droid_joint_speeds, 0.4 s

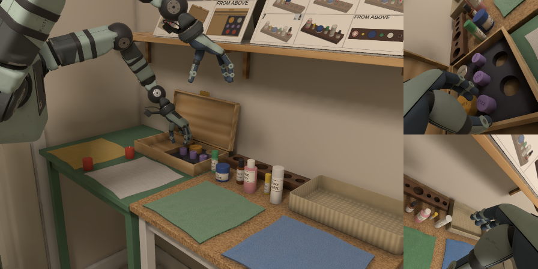R joints 152 13 42 95 46 -21 -10, 555 -109 1177, 0 0 -100, 100 0 0, 81, tips 13 -10 103, 18 89 104, 3 90 105, -11 90 102. L joints 110 10 -30 82 -52 3 -37, 562 301 863, 1 0 -100, -81 58 -1, 36, tips 13 -15 105, 20 -63 106, 6 -64 106, -8 -34 53. Torso joints 755. Base. Camera 280 -1015 1339, 26 91 -32, 96 -27 1

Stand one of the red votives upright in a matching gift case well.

[-0.01, 0.00, 0.00, -0.01, 0.00, 0.00, 0.00, 0.00, 0.000, 0.000, 0.000, 0.000, 0.000, 0.000, 0.000, 0.000, 0.000, 0.000, 0.000, 0.000, 0.17, 0.14, -0.27, 0.74, -0.26, 0.24, -0.62, 0.38, -0.002, 0.011, 0.000, 0.000, -0.010, 0.000, 0.000, -0.011, 0.000, 0.000, 0.000, 0.003, 0.000, 0.000, 0.000, 0.000]
